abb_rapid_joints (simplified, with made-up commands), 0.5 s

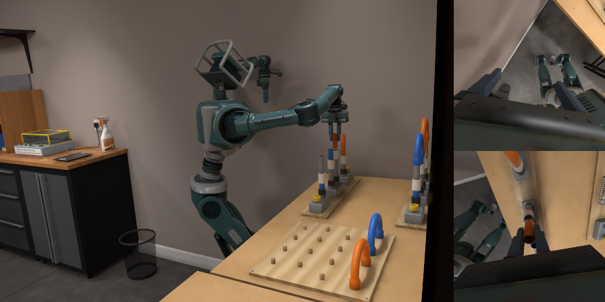R joints 100 38 -86 88 -82 101 0, 501 -189 252, -1 -1 -100, 77 -63 0, 20. L joints 0 132 34 114 142 -96 24, 302 270 412, 0 -1 -100, -27 -96 1, 110. Torso joints 392. Base. Camera -177 -1790 585, 11 97 -21, 99 -13 -8
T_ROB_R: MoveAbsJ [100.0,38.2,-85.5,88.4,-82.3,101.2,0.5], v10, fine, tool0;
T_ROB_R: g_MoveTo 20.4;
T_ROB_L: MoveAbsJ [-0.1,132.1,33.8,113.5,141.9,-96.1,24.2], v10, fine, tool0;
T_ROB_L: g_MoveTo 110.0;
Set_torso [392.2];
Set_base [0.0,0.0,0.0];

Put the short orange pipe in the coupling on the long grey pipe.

T_ROB_R: MoveAbsJ [98.3,37.8,-86.1,88.7,-83.6,99.3,0.8], v40, fine, tool0;
T_ROB_R: g_MoveTo 0.4;
Set_base [-0.1,-0.2,0.0];
